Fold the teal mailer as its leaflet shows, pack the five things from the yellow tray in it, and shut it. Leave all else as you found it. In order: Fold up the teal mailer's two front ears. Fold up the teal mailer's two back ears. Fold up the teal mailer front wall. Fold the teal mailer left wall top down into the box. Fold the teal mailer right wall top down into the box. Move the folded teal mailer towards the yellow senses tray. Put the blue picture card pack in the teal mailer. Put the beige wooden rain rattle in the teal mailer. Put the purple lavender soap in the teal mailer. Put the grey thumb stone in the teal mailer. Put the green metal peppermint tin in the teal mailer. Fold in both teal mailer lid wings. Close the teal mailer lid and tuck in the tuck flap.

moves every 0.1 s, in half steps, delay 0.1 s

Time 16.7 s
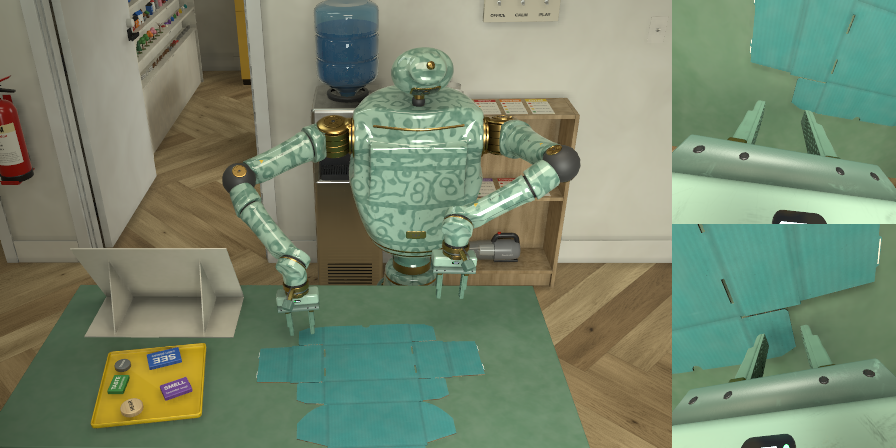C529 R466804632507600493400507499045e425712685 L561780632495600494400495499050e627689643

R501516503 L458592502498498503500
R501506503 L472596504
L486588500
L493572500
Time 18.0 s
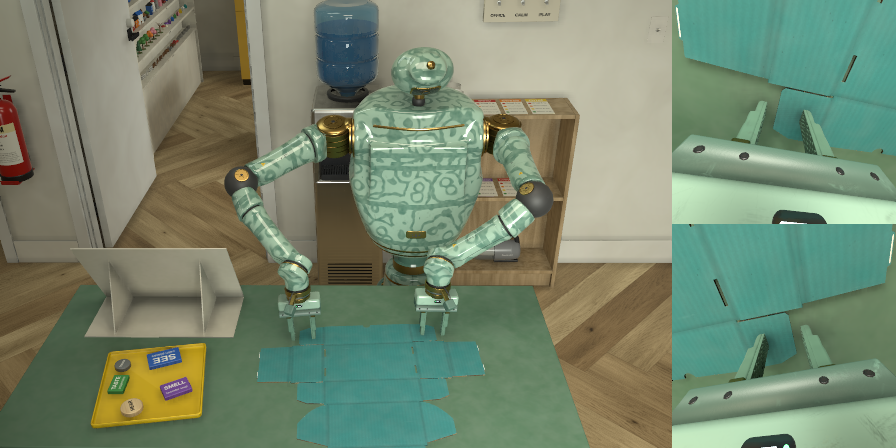C529 R466806632506600493400506499045e426713684 L553806633494600493400494499046e615709642

L482500498
hold
R507494500 L494494499
R509490501 L496488500
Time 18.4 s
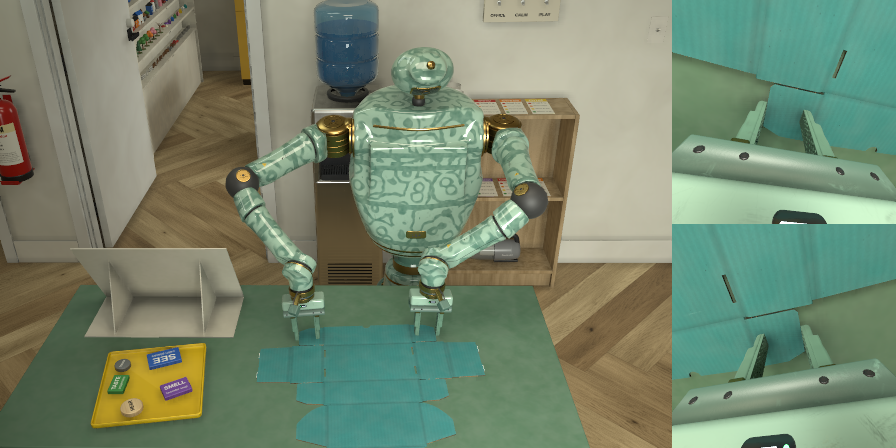C529 R469806632506600493400506499046e427712682 L550806633494600493400494499046e613710643

R521490508 L509488508
R538492522 L526494519
R559496534501502498500 L547498527501502503500
R573498541501504498500 L562498532501504503500
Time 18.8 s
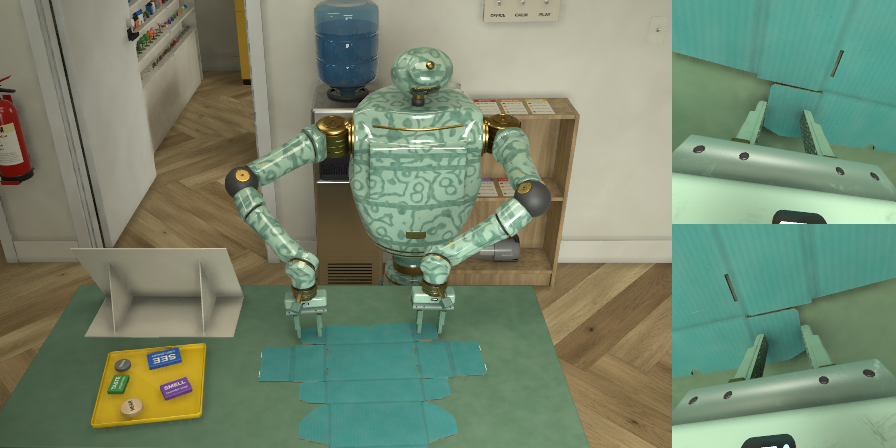C529 R472804634506600493400506499046e427711682 L553805634494600493400494499046e616708642

R576498545 L574498537
R576498548499504497500 L575498538500504500500e581508518
R575498547 L574498537500504500500e582512523
R575500547500504500500 L575500538500504500500e580508527
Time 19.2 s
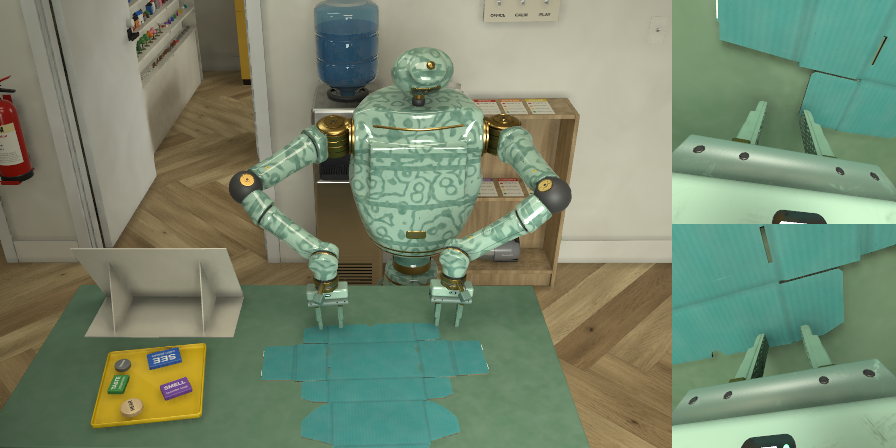C529 R489804644507599493400507502045e431715678 L569804642493599493400493502045e634709646

R575498547500504500500 L574500537500504500500e580512534
R573498546500504500500 L571500537501504498500e579516540
R559498537 L559500530
R544500528500502500500 L543500522500502500500e546506529
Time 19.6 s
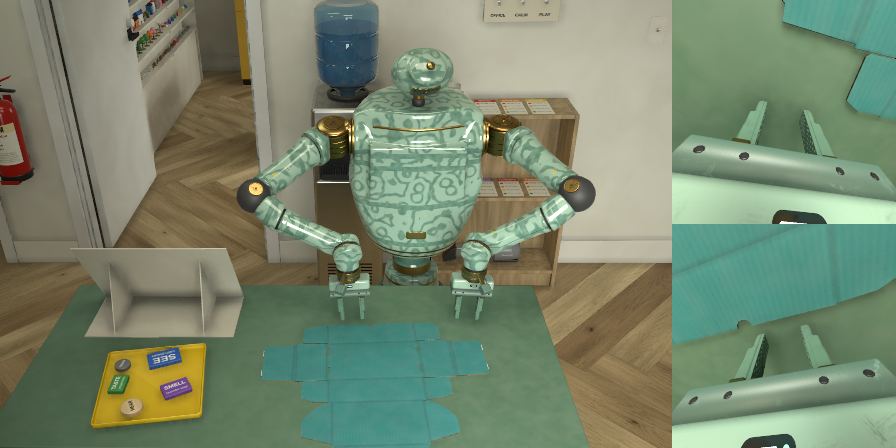C529 R502804652507599493400507505045e436718673 L582804648492599493400493504045e647710651

R523500517 L521500511e524508518
L507500504
hold
hold
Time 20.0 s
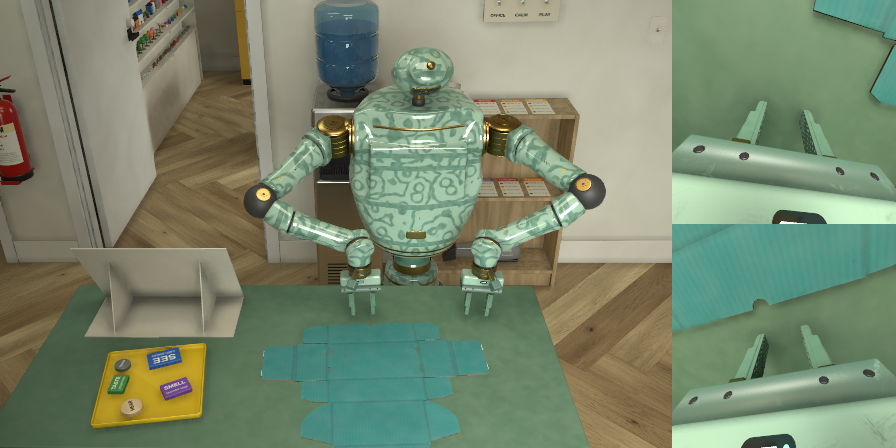C529 R508804656506600492400507505045e440720671 L588804651492599493400492505045e654711656

R483466489 L488466493
R461438476500498500500 L471438482500498500500
R433448460 L445448468
R410482451500496500500 L425480458501496498500
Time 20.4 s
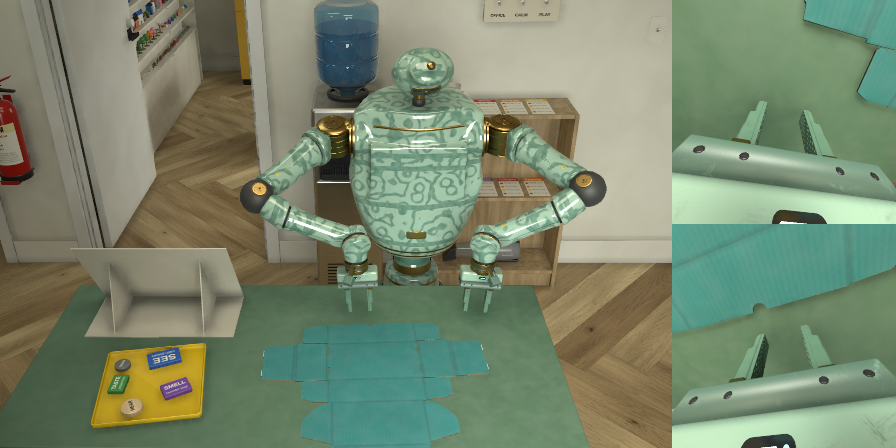C529 R504798653507599492400507505045e436715672 L585798649492599493400492505045e652708654

R400498442502496501500 L411496449
R400500442500496500500 L410500448500496500500
R400500445500496500500 L415506451500496500500
R405508448500496500500e483490523 L420514455497496501500
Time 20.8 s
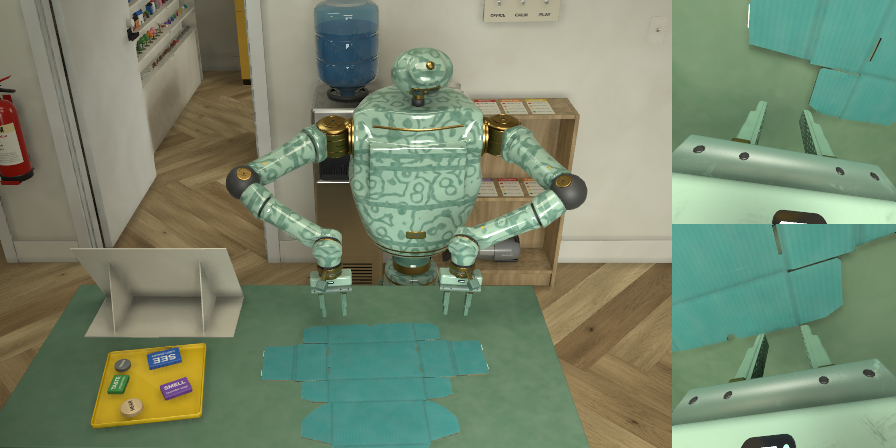C529 R485795642507599493400507502045e427710681 L568796640493600494400493502045e636707646

R431532459e497502505 L445534470497496501500
R458556476499498502500 L475552487
R484554492 L497550498
R496536500 L502534501
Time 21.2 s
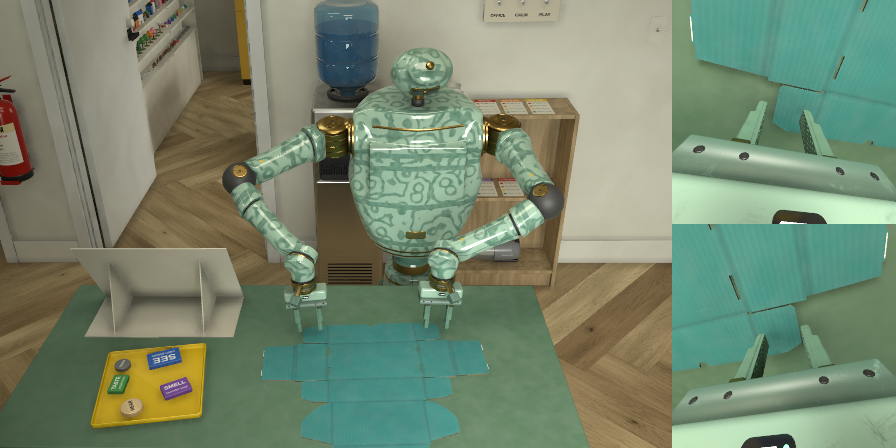C529 R470803634507600493400507500045e426712683 L556804633494600493400494499045e623715644

R502518501 L502516501
hold
hold
R512504500 L484504499
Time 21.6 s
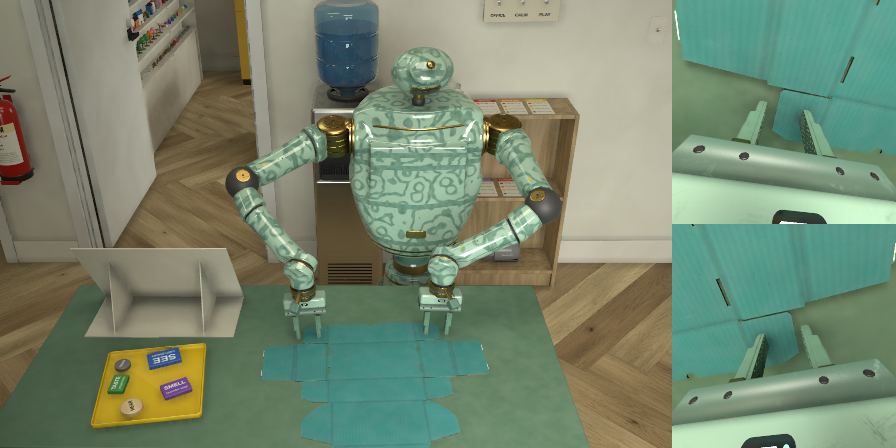C529 R470806633506600493400506500045e427712683 L557806633494600493400494499045e622715644

R522502499 L472502499
R522502499 L471500498
R512500500
R507496500 L493494500
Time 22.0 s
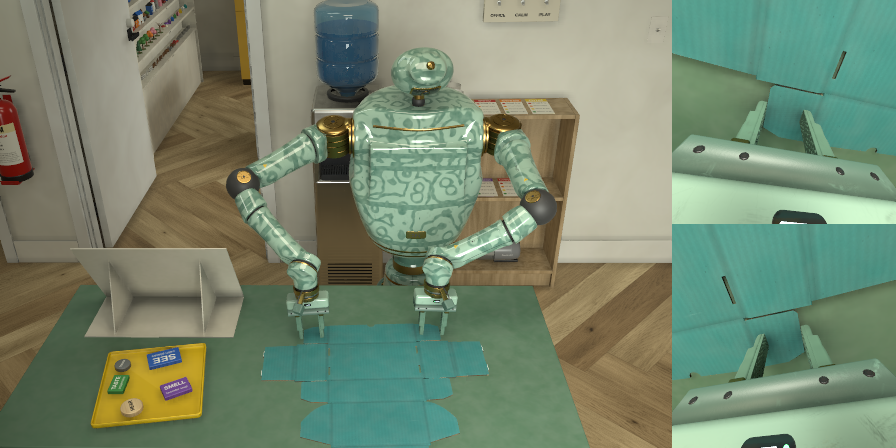C529 R472806633506600493400506500046e427713682 L553806633495600493400495499046e619716644

R509490501 L493490500
R509490501 L493490500
hold
hold
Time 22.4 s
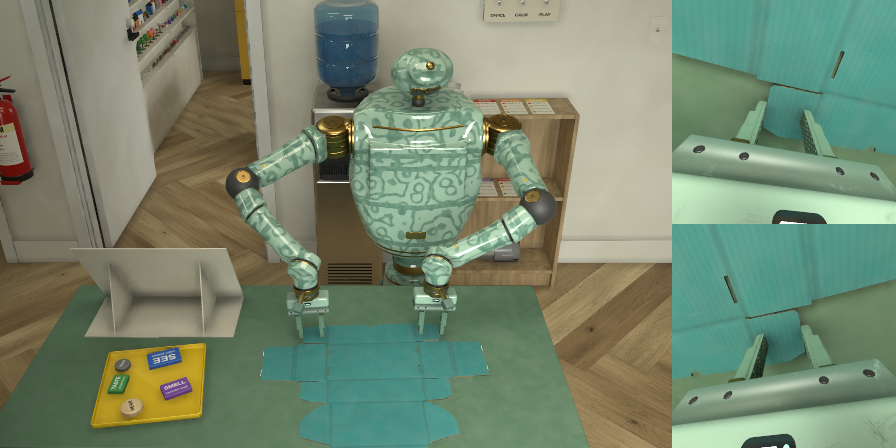C529 R472805633506600493400506500046e427712682 L553805633495600493400495500046e619715644

hold
R519498507 L503498507
R529498514 L511498512
R544498523 L526496519501502503500
